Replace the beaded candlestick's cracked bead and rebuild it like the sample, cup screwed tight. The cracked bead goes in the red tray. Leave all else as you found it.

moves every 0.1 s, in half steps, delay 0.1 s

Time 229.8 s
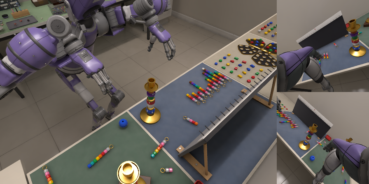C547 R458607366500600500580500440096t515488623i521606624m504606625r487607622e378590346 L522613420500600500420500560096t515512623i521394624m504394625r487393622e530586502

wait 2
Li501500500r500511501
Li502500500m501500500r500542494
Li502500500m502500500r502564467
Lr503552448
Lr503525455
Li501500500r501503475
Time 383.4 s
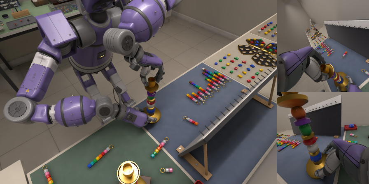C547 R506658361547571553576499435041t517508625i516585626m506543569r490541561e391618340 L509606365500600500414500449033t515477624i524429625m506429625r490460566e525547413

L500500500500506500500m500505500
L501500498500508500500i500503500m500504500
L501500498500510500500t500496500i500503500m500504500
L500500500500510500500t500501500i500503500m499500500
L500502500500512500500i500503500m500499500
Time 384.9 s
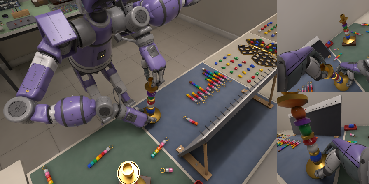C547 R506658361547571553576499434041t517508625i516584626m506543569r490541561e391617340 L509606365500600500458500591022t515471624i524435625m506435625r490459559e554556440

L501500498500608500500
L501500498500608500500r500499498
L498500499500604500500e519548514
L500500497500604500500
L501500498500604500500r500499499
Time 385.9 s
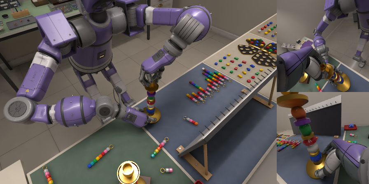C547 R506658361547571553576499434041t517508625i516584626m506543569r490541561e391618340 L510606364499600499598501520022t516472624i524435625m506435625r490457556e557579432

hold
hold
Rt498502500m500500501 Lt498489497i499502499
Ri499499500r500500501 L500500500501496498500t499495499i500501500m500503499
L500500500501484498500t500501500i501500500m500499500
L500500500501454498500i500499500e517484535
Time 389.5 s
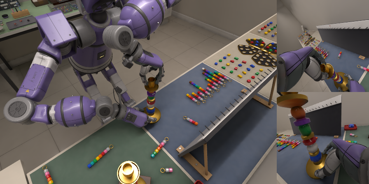C547 R506658361547571553576499435041t517508625i516584626m506543569r490541561e391618339 L510606365500600500402500481024t515474625i524435626m506435625r490460566e529545418

L501500498500602500500t501487497i499504498m500506498r500500497e554494555
L501500498500610500500i499505498
L500500500500610500500m500506498r500500497e583538563
L500500500500610500500r500500497
L501500498500608500500t500490497
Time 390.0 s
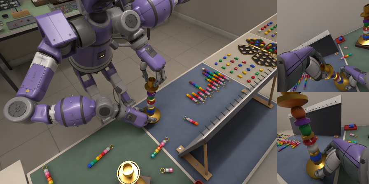C547 R506658361547571553576499435041t517508625i516584626m506543569r490541561e391618340 L509606365500600500422500563022t516472624i523435625m506435625r490460562e542547430

L500500500500610500500r500500497
L500500500502610501500e555554568
L500500500502608501500r500499497
L500500500499604502500
L501500498499600502500
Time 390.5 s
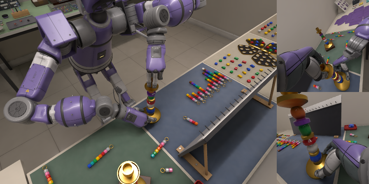C547 R506658361547571553576499434041t517508625i516584626m506543569r490541561e391618339 L509607365500600500520500598022t515472624i523435625m506436625r490459558e560565448

L501500498500600500500t499490498r500499498e511566481
Rm500500501 L500500500500604500500
Rr500500501 L500500500500606500500
L500500500500600500500
Ri499499500 L500500500500592500500
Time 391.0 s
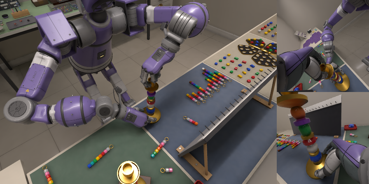C547 R506658361547571553576499434041t517508625i516584626m506543570r490541562e391617340 L510606365500600500590500543022t515472624i523435625m506435625r490458556e559579437

L500500500498562499500
Rt498501500 L500500500498526499500
L500500500
Rt498502500
Ri499498500 Li500503499r500499500
L500500500500496500500t500496499i500501500m500503499e502494504
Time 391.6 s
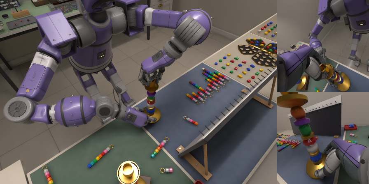C547 R506658361547571553576499434041t517508625i516584626m506543570r490541562e391617340 L509606365500600500599500516022t515472624i523435625m506436625r490458556e556581431

L501500498500490500500t500501500i500499500m500499500r500501500e504490508
L501500498500464500500t500501500r500501500e515490531
L500500500500432500500t500502500i500498500m500498500
Rr500500499 L502500501500410500500t500502500i500498500m500497500
Rm500500499 L500500500500400500500t500504500i500497500m500496500e520464564
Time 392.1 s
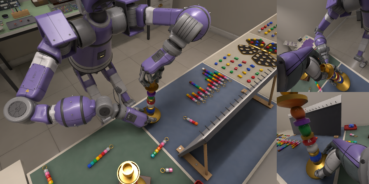C547 R506658361547571553576499435041t517507625i516584626m506543570r490541562e391617340 L509606364500600500591500542025t514474624i524433625m506434625r490458556e559579437

L500500500500396500500t500503500
L500500500499396502500m500498500r500501504
L498498499499396502500i500499500m500498500r500501505
L498498499499396502500t501500500i500499500r500500507e478442486
L498500499500394500500r500501506
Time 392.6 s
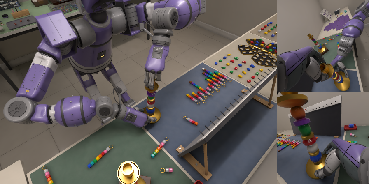C547 R506658361547571553576499435041t517508625i516584626m506543569r490541561e391618339 L510607365501600500520500598032t514478624i524430625m506430625r490459559e560567447

L500500497500392500500r500501505
L501500498500392500500e445446432
L501500498500390500500
L500500500500390500500e430462423
L498502499500390500500
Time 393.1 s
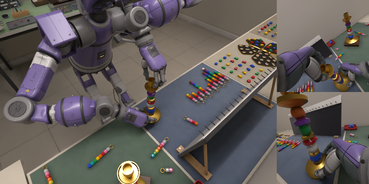C547 R506658361547571553576499435041t517508625i516584626m506543569r490541561e391618340 L510606365500600500423500564033t515478624i524430625m506429625r490460566e545551429

L500502500503388500500e429486428
L500502500503388500500e429486438
L498500499503394500500e431482452
L498500499500404500500e436478465
L500500500500428500500e454484478
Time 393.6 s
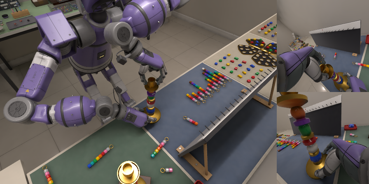C547 R506658361547571553576499435041t517508625i516584626m506543569r490541561e391617340 L509606365500600500405500470033t515478624i524430625m506429625r490460566e527547415

L500500500500466500500
L500500500
hold
hold
L501500498500504500500t500495500i500504500m500505500
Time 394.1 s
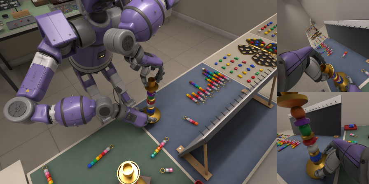C547 R506658361547571553576499435041t517508625i516584626m506543569r490541561e391618339 L509606365500600500414500448033t515478624i524430625m506429625r490460566e525546414

L501500498500508500500
L500500500500510500500t500495500m500505500
L500500500500510500500t500501500i500504500m500505500
L500500500500510500500t500501500m500505500
L500500500500514500500i500504500m501500500
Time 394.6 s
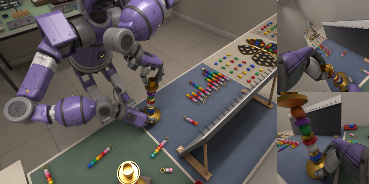C547 R506658361547571553576499435041t517508625i516584626m506543569r490541561e391618339 L510606365500600500411500455025t515475625i524434625m506435625r490460566e525545415

L500502500500540500500t500498499i500499500m500501499
L498502499500568500500t500493499i500501500m500503499r500499499
L500500500500590500500t500489498i499503499m499505498r500500497e541488545
L501500498500602500500t500488498i499505499m500506498
L500500500502610501500r500500497e573518559
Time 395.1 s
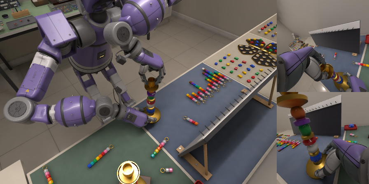C547 R506658361547570553576499435041t517508625i516584626m506543569r490541561e391618339 L509606365500600500400500508022t516473624i524435625m506436625r490460564e534544424

L500500500502608501500t500489497i499506498m500507498r500500497
L501500498499610502500
L500500500499608502500r500500497
L500500500500610500500
L500500500500608500500i500505499r500499497
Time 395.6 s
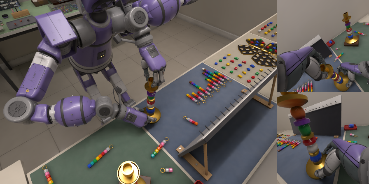C547 R506658361547571553576499435041t517508625i516584626m506543569r490541561e391617340 L509607365500600500445500583021t516472624i523436625m506436625r490460560e551552438

L500500500500604500500e540554550
L502500501500600500500
L501500498500600500500r500499499
L501500498500598500500e513570482
L501500498500602500500
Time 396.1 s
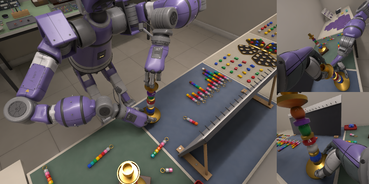C547 R506658361547571553576499434041t517508625i516584626m506543569r490541561e391618340 L509606365500600500544500590021t516472624i524436625m506436625r490458557e561571447

Ri499499500m500500501r500500501 L501500498500606500500r500499499
L500500500500604500500
L500500500500594500500e471518431
L500500500500564500500
L500500500500530500500
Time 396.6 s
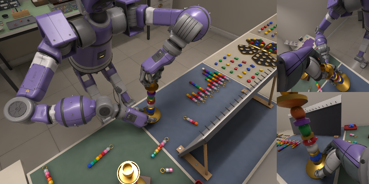C547 R506658361547571553576499434041t517508625i516584626m506543570r490541562e391617340 L509606365499600500597501523021t516472624i524436625m506436625r490457556e556580432

hold
hold
Ri499498500r500500499 L500500500501494498500t499492498i499503499m500504498
Rm500500499 L500500500501484498500t500498500i500501500m500501500
L501500498498456499500t500501500i500499500m500499500
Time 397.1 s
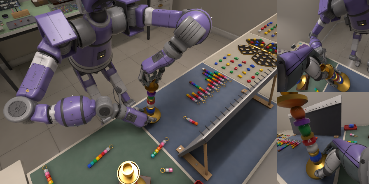C547 R506658361547571553576499435041t517508625i516584626m506543570r490541562e391617340 L509607365500600500598500519022t516473624i524436625m506436625r490457556e556580432

L501500498498426499500t501501500i500498500m500499500e526478559
L502500501500406500500t501502500i500498500m500498500
L502500501500394500500t501502500i500498500m500497500
L500500500499394502500t500504500i500495500m500494500r500501502
L498500499499396502500t499502500r500501505
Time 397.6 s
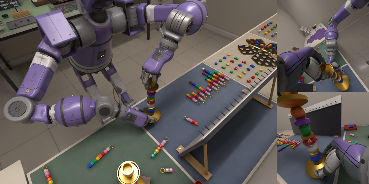C547 R506658361547571553576499435041t517508625i516584626m506543569r490541561e391617340 L510607365501600500558499581028t516476624i524433625m506433626r490457556e561572447

L498500499499394502500m500497500r500501505e485440504
L498500499500396500500r500501506
L500498500500392500500r500501505
L500500497499390502500r500501504e451444439
L500500497500390500500
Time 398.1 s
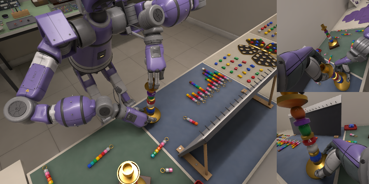C547 R506658361547571553576499435041t517508625i516584626m506543569r490541561e391617340 L509607365500600500466500594034t515477624i524429625m506428626r490459564e554557440

L501500498500390500500r500500501e432454423
L501500498500390500500r500500501
L500500500503390500500e427476427
L498502499503390500500
L498502499503392500500e430486443
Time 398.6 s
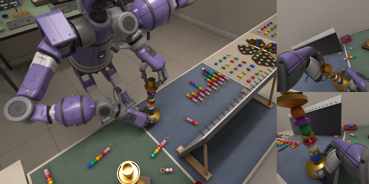C547 R506658361547571553576499435041t517508625i516584626m506543569r490541561e391618339 L510606365500600500403500522034t515477624i524429625m506428626r490460566e536549421

Rt498503500 L500502500500394500500e434486454
L499500502500406500500e439480468
L500500500500440500500
L501498498500476500500
L500500500
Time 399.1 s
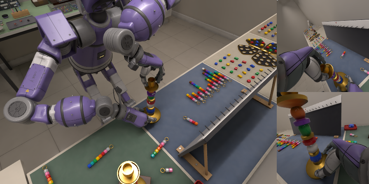C547 R506658361547571553576499435041t517508625i516584626m506543569r490541561e391617340 L510606365500600500414500449034t515477624i524429625m506428626r490460566e525546414

hold
Lt500498500i499502500m500503500
L501502498500504500500t500495500i499505500m500506500
L501502498500508500500
L500500500500510500500t500495500i500505500m500506500
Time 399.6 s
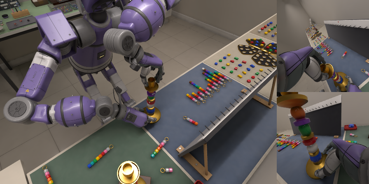C547 R506658361547571553576499435041t517508625i516584626m506543569r490541561e391617340 L510607365500600500414500450028t515475624i523432625m506432626r490460566e525546414

L500500500500510500500t500501500i500505500m500506500e496490505
L500500500500510500500i500505500m500501499e496490505
L500500500500512500500t500495499i500501499m500502498e504496505
L501500498500534500500t500489498i500502499m500504498r500500498
L501500498500562500500t500490498i499503499r500500497
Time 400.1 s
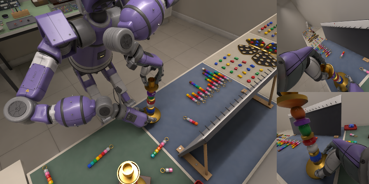C547 R506658361547571553576499435041t517508625i516584626m506543569r490541561e391617340 L510607365500600500408500460024t515474625i524435625m506435625r490460566e526545416

L500500500500586500500i499504499m500505499
L500500500500600500500t500491498i499505499m500506498r500500497e552492554
Ri499497500m500501499r500501499 L500500500500608500500t500490498r500500497
L500500500500610500500t500489497m500506497e583536563
L500500500502610501500r500500497e594568562
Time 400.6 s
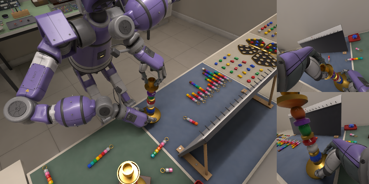C547 R506658361547571553576499435041t517508625i516584626m506544568r490541561e391617340 L509607365501600500409501542022t516472625i523435625m506436626r490460561e541546429

L501500498502610501500
L501500498500608500500i499505498r500499497
L500500500499608502500
L502500501499608502500
L503500500500606500500t499489497i500505499m500506498r500499498
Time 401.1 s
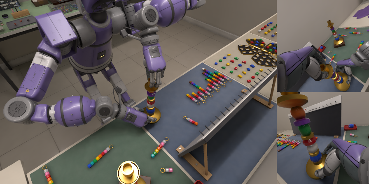C547 R506658361547571553576499434041t517508625i516584626m506544568r490542560e391617340 L509607365500600500487500599022t516472624i523436625m506436625r490459557e559564446

L501500498500604500500
L501500498500602500500
L501500498500604500500e498546466
L500500500502608501500
L498500499502602501500e479526437
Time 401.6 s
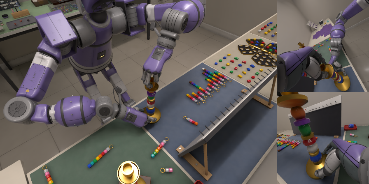C547 R506658361547571553576499434041t517508625i516584626m506544568r490542560e391618339 L510607365501600499573500568021t516472624i524435625m506436625r490458556e560577442

L498500499502596501500
L498500499503566500500
L498500499503530500500
hold
hold
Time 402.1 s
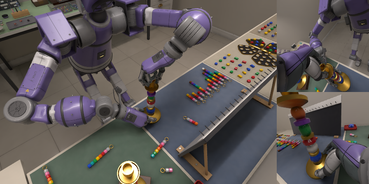C547 R506658361547571553576499434041t517508625i516584626m506544568r490542560e391617340 L510607364499600499599501516021t516472624i524435625m506436625r490458556e556580431

L499500502501494498500t498493498i499504499m500504498r500499500
L499500502501484498500t500498500i500501500m500501500r500499500
L499500502500456500500t500501500i500499500m500499500r500501500
L500500500500426500500t501501500i500498500m500499500r500501500e526480556
L500500500500406500500t501501500i500497500m500498500
